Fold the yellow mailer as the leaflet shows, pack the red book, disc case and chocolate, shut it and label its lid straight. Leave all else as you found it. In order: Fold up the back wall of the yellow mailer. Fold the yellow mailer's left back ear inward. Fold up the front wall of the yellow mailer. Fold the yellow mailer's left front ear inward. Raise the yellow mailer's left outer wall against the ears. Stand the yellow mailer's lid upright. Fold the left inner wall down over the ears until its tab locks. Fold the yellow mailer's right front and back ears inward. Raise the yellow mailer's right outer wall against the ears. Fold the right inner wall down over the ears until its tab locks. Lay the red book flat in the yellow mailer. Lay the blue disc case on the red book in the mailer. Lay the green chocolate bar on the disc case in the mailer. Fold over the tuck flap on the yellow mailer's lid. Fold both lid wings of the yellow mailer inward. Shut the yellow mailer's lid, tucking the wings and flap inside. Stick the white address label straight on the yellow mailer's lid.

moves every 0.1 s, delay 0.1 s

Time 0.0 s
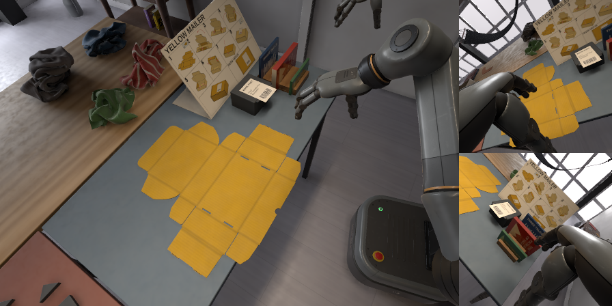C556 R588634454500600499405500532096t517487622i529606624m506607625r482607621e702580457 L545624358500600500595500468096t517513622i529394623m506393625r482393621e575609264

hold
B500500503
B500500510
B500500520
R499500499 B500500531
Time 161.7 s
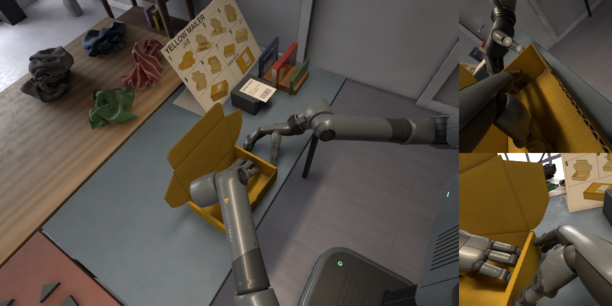C556 R504685368454561435423509564095t518492623i529605624m506602625r482602621e634663365 L488694345498600507442505418096t517532610i531374610m506373611r480374608e506648241

R490499531500499500500t502503501i501506496 L498498534500500501500
R490499530500499500500i501506496 L498498534500499501500m500494497
R491499528500499500500i501506497 L499499531
R494499516t502503501i501505497 L501499520m500495497
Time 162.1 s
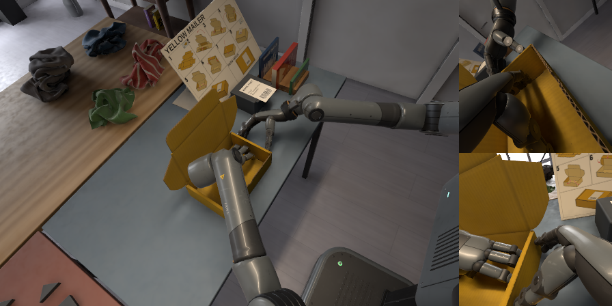C556 R501685382455561434422510562096t518492623i529606623m506602625r482602621e629658373 L486694359498600507444505417096t517532610i531375611m506373612r480374608e506644255

R497499504t502503501i501505497
Ri501505497
Ri501505497 Lm500496497
R498499498501500501500t502502501
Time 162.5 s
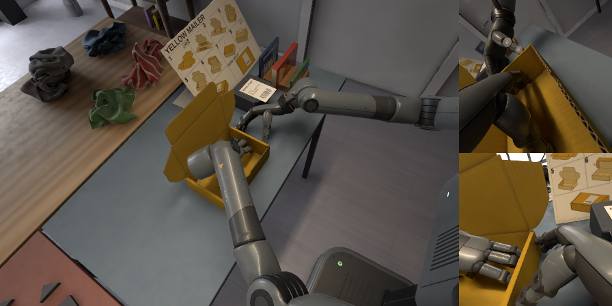C556 R500685386456561434422510562096t518492623i529607623m506602625r482602621e627656375 L485694363498600508445505417096t517532610i531375611m506373612r480374608e507642260

R499498498504500505500
R501496497508501509500t501502501i501505497 L503499502
R502495496510502511500i500504497 Lm500496498
R502495496510501511500t501502501 L503499501500500501500
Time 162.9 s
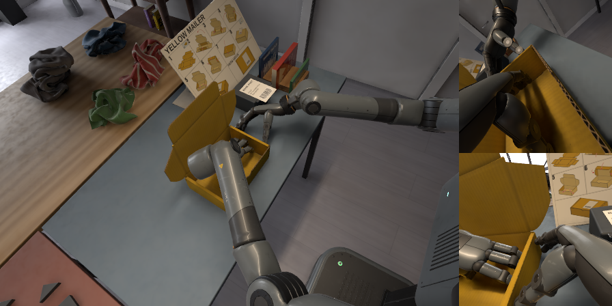C556 R500684387451562438422501562096t518492623i529608623m506602625r482602621e629657373 L485694363498600508444505417096t517532610i531375611m506373611r480374608e507642260

R500492496509498511500i500503498
R496489496508495511500 Lm500497499
R494492495506492507500t500501500i500502498
R493496495504490502500i500502498
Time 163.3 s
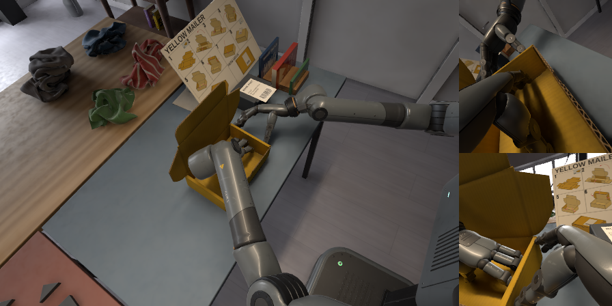C556 R500681386443561445422480560096t518492623i529608623m506602625r482602621e633658372 L486693363498600508445506417096t517532610i531375611m506373611r480374608e507642260

R495501494501492498500t499500500i500501498 Lm500497498
R497504494498496495500t499498500i500501499 Lm500496498
R498506493497498494500i500498500 L504501502
R498506495497498495500i499495502 Lt499500500
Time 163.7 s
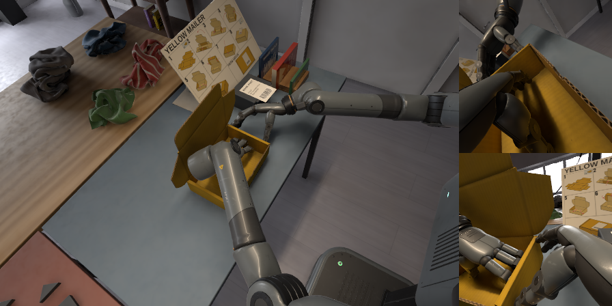C556 R499682386449563442417482553096t517492623i530612620m506602625r482602621e631654377 L485693363498600508445506417096t518532609i531375611m506375612r480374608e507642260

R499504496498498497500t500499500i499493503
R499502496i499491504 Lm500493497
Ri499489504 Lm500493496
Rt501499500i499488504 Lm500492496
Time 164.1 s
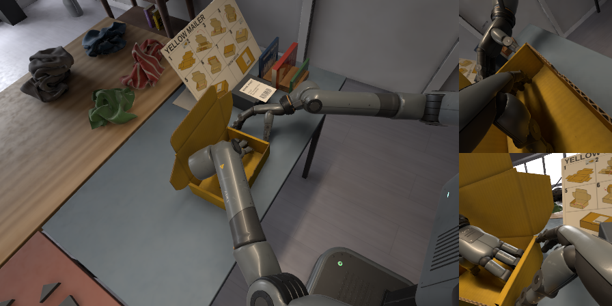C556 R499683386452564440416487553096t516491623i530611621m506602625r482602621e630653377 L486694363497600507444505417096t517532609i531375611m506376613r480374608e507642260

R499502496i499487504
R498504497499499500500i499487504 L502500502503498499500m500491495
R498506497498500500500i499486505 L502502501505496497500
R497506498498501499500t502502501i499487504 L502503501506495496500
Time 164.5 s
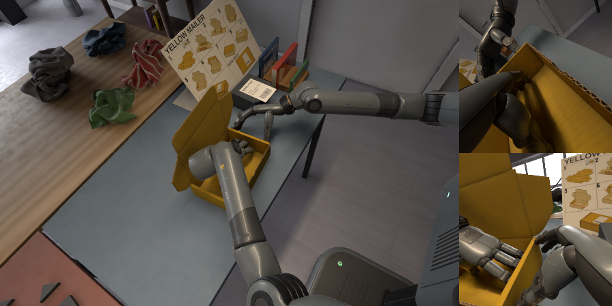C556 R499683386452563439416487553096t516489622i529606623m506602625r482602621e629653377 L486694363498600509444506417096t517532609i531375611m506376613r480374608e507643259

R497505498t503503501i499488503 L502503500506496496500m500491495
R497503497499500500500t503504502 L502503500504497498500
Rt503505502i499491502 Lt504498502m500492495
Ri499492502 Lt505497503
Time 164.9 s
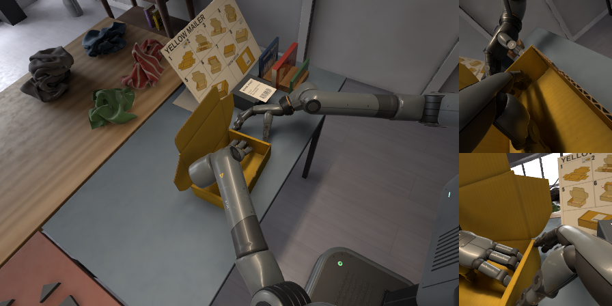C556 R499684387450562439418487555096t516488622i529601625m506602625r482602621e629654377 L486694363501599515449513415096t513534608i531375611m506374612r480374608e508645256

Rt504506502 L501504501502499498500t506497503m500493495
Rt504506502i499493502
Rt504507502 Lt507496504
R502502498499504501500 L503505502504498497500t507496504
R505499500500507503500t504507502i499495501 L504506504505497496500t508495504
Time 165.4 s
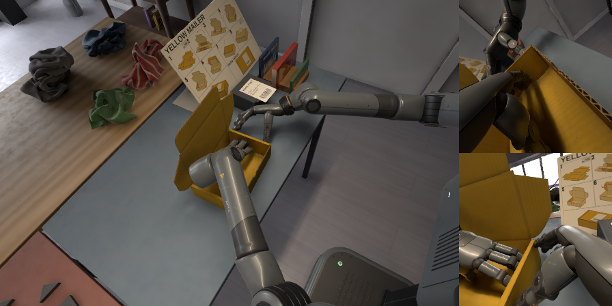C556 R499684387450562439417488555096t516489622i528600626m506602625r482602621e629654377 L486695363500599515449513415096t514534608i531375611m506374612r480374608e508645256

R503496499502504506500t504507502i500502499e510504494 Lt506497503i500501500m500495497
R499495498504500508500t505505502i501507498e506499499 L503507502504498497500t504495504i500503501m500499499
R497495498504498509500i501509498e504497502 L504507503t503492506i500505503m500501501
R497495498505497508500t505504502i501508498 Lt502488508i500506503m500501500
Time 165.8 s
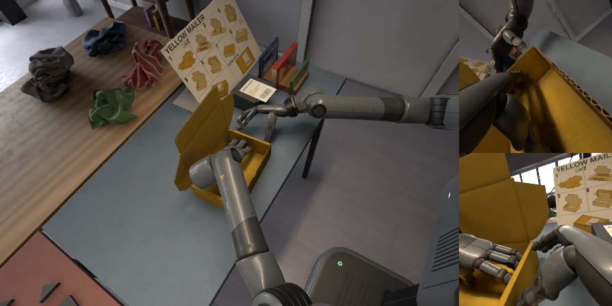C556 R500683387443560443421480558089t516492623i528594627m506602625r482602621e633655375 L486694364501599517450515415096t514536607i531376611m506376612r480374608e508646256

R495497496505491504500t506504501 Lt503486510i500506504m500501501
R493499495503487500500 Li500504502
R494501497500491495500t505502501 Lt504487509
R497504498497497492500i500501500 Lt504488508i501499499
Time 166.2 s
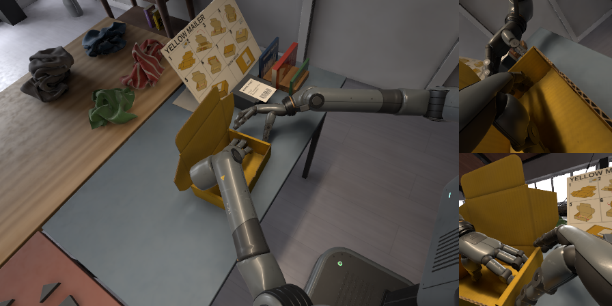C556 R500681386445560441417470547092t517493624i529601625m506602625r482602621e630651380 L487694364501598518450516415096t512536606i530382615m506378613r480374608e508646256

R499507498496500490500t504501501 Lt503490508m500499499
R499509498495501490500t503500500 Lt504491507i501498499m500498499
Li501498499
R499505498498500497500t502498499 Lt504490507
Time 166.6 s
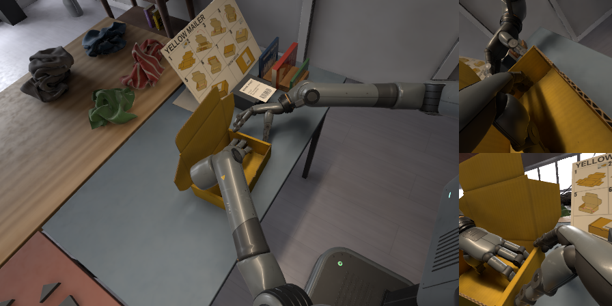C556 R499682385456563436412483544091t518495624i529602625m506603624r482602621e628648383 L487694364501598518451516415096t512536606i530382614m506379614r480374608e508646256

Rt502497499 Lt504489508i501500500m500499499
L502507501
Rt501497499m500499500 L502506500
R498506498t501497499 L500501493499500499500
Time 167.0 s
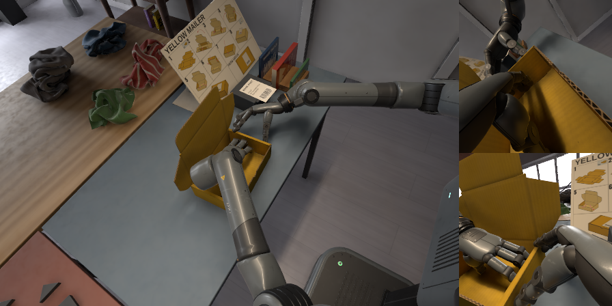C556 R499682385456563436412484544093t518493624i529602625m506603624r482602621e628647383 L487694364501598518451516415096t512536606i531381614m506379613r480374608e508646256

Rm500498501 L499493487496499501500
Rt501496498 L500481486496499502500t505500500i501494497m500496499
Rt500495498 L500472488497499502500
Rt499498500i500501499 L500480493
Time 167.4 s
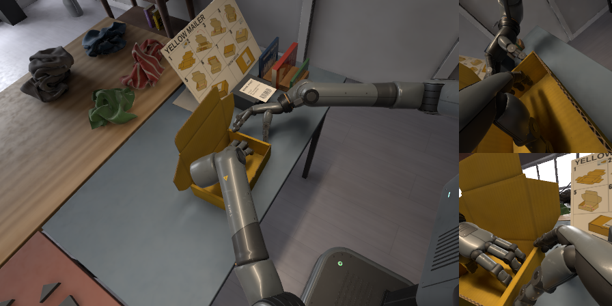C556 R499682385456563436412484544096t519490622i529602625m506603625r482602621e628648383 L487688358498599511450509414096t517529612i531378612m506376612r480374608e506646252

R499506499t498502501m500498500 L500494498
hold
L499501501
hold
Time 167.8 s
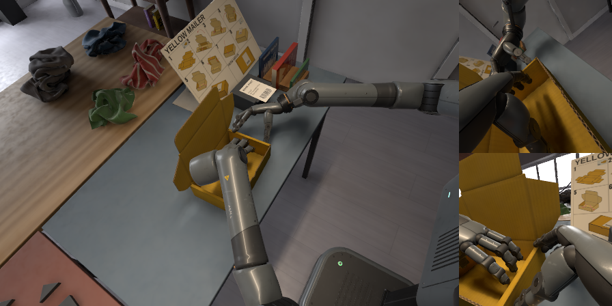C556 R499682385456563436412484544094t517491623i529601625m506602625r482602621e628648383 L487685357498599511451508413096t517531610i531375611m506374612r480374608e505645250

R499501500500500500500i500502498
Ri500503498m500499500
Ri501505498
Ri501506497
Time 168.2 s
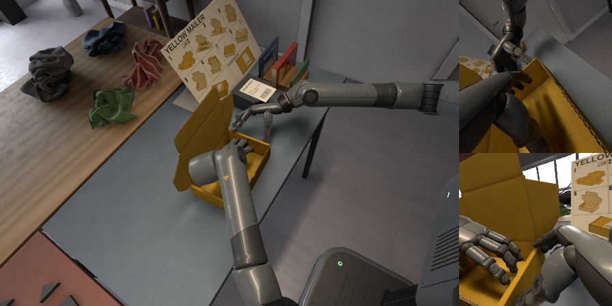C556 R498682385455562436412483544093t517491623i528600625m506601625r482602621e628648383 L487685357498599511451508413096t517531610i531375611m506374612r480374608e505645250

Ri501507497m500501500
Ri501508496
R502504500499500498500i501508496 L500500500499500500500
R503506500499500496500i501507496 L500499500499500501500
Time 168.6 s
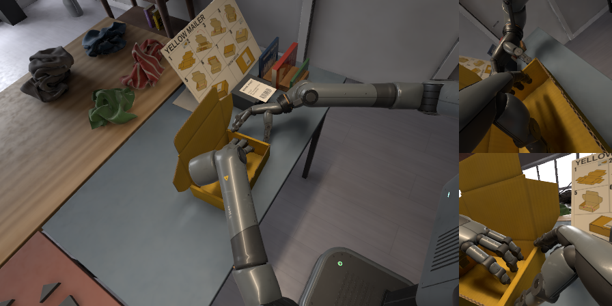C556 R498682385456562436412484544096t517491623i529604624m506602625r482602621e627648383 L487685357498599510451508413096t517531610i531375611m506374612r480374608e505645250

R503506500i501506497
Ri500504497
R500505501i500503498
Ri500502498
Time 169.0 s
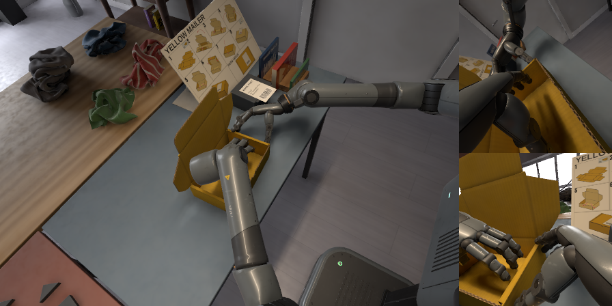C556 R499683384457563435411485544096t517491623i529608622m506602625r482602621e628647383 L487685357497599510451507413096t517531610i531375611m506374612r480374608e505645250

Ri500502498
Ri500501499 L499500500
Ri500501499
Ri500501499 L498501501
R500505501i500501499
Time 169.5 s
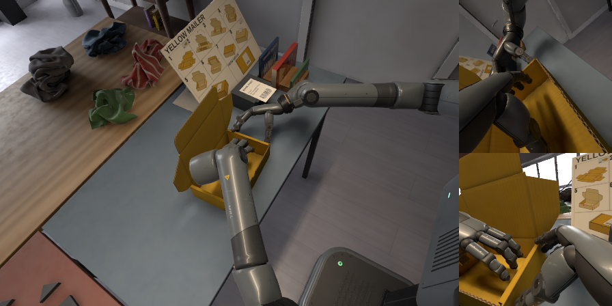C556 R499683385457563435412485544096t517491623i529608623m506602625r482602621e628648383 L487684357497599510451507413096t517531610i531375611m506374612r480374608e505645250

Ri500501499
Ri500500499 L500500501
Ri500500499
Ri500500499 L501496502t499498504i499506505m500505504r501505504
Ri500500499 L504485505t500490507i499511508m500510508r501510508
Ri500500499 L507477508t500488508i498513509m500512509r501512509
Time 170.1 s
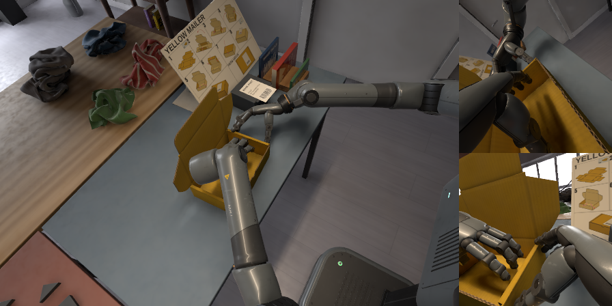C556 R499683385457563435412485544096t517491623i529607623m506602625r482602621e628648383 L487684357497599510451507413096t517531611i531376612m506375613r480375609e505644250

Ri500500499 L508475509t500490505i499507504m500508505r501510507
Ri500500499 L509479512t500494503i499506503m500506503
R500505500i500500499 L510488517
Ri500499499 L509499518t500498500i500502501
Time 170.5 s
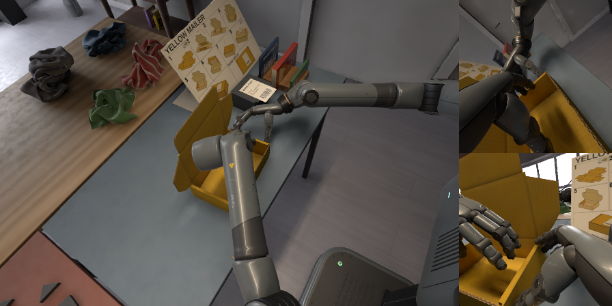C556 R499683385457563435412485544096t517491623i529607623m506602625r482602621e628648383 L491674361497599510451507413096t517519619i530388620m506387621r481388619e504642253

Ri500499499 L505508511t499504498i500504501m500503501r500501500
Ri500499499 L501513503t500507497i500500501m500500501
Ri500499499 L499514499t500499500i500499500
Ri500499499 L498513498t500488504i500503501m500502501
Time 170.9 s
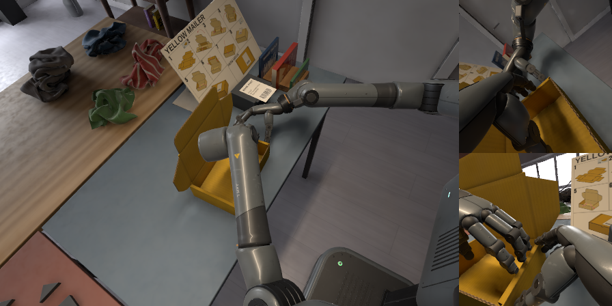C556 R499683385457563435412485544096t517491623i529607623m506602625r482602621e628648383 L493676366497600509451507413096t517520618i529391622m506390623r482389619e505641257

Rt500500501i500499499 L498515497t500476506i499511502m500507501
Ri500499499 L498517497t500500501i500498498m500501500
Ri500499499 L498517498t500507498i501495497m500502501
Rt501501500i500499499 Lm500503501
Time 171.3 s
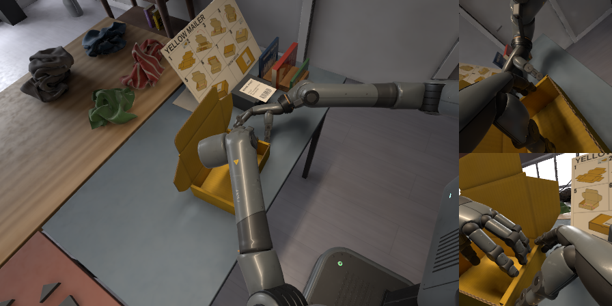C556 R499683385457563436412485544096t516490623i529607623m506602625r482602621e628648383 L493677365498599513451511414096t517506623i529392622m506387622r482389619e506643256

R499505500499499498500
Ri500499500m500501500 Lm500507503
Rt501501501 Lm500509504
L499513500i500501500m500510504
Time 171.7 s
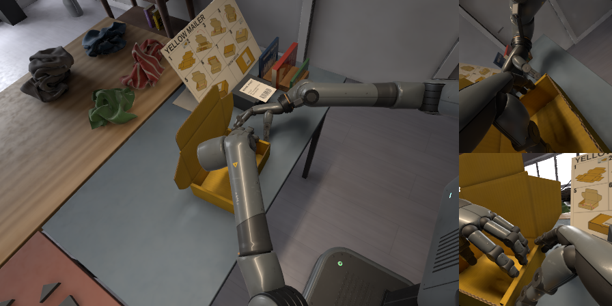C556 R500683385457563436412485544096t516491623i529607623m506602625r482602621e628647383 L493678365499599515451512414096t517516620i530388620m506384620r482389619e506644255

R499506499 L499515500m500511504
Ri500499499 L499516500m500511504
Li500501501m500512505
Ri500498500 Lm500513505
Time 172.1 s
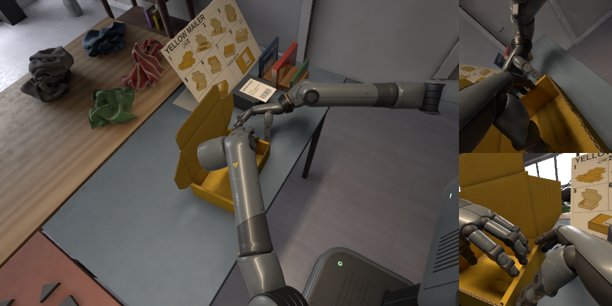C556 R500683385457563436412485544096t516491623i529607623m506603625r482602621e628647383 L493678365499599516451513414096t517517620i530389620m506384620r482389619e506644255

Rt502500500i500498500 Li500502501m500514505
R498506499i500498500 L498516499m500514505
R498505500i500498500 L498514499i500501501m500515505
R499502501i500498500 L498511499
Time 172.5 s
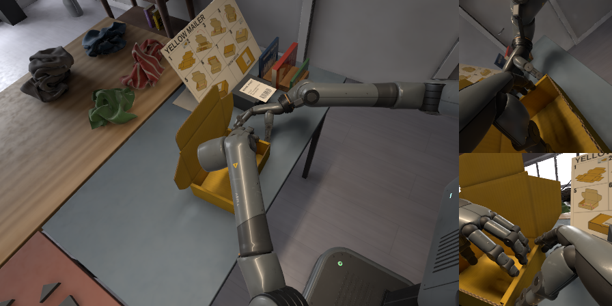C556 R500683385457563436412485544096t517491623i529607623m506603625r482602621e628648383 L493678365499599516451513414096t517517620i529390621m506386621r482389619e506644255

R500498503i500498500 L499505501m500515504
R501494503i500498500 L500498502m500515504
R501493503t500501500i500500499 L500494502m500514503
R500495501t499500500i500502499 L499496501i500499499
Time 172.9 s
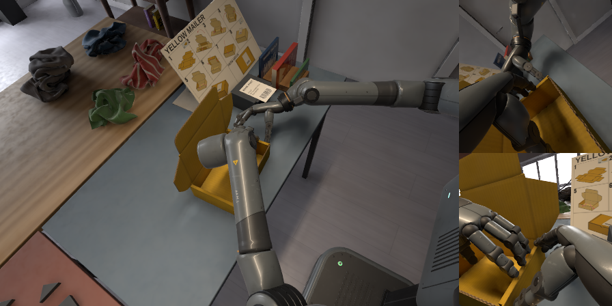C556 R500682385458563435411486544095t518491623i529602625m506603625r482602621e628647384 L493676366499599513450511414096t517517620i529391622m506392624r482389619e505643256

Ri500501500 Lm500503500
Lm500499499
Lm500497499
Lm500495499
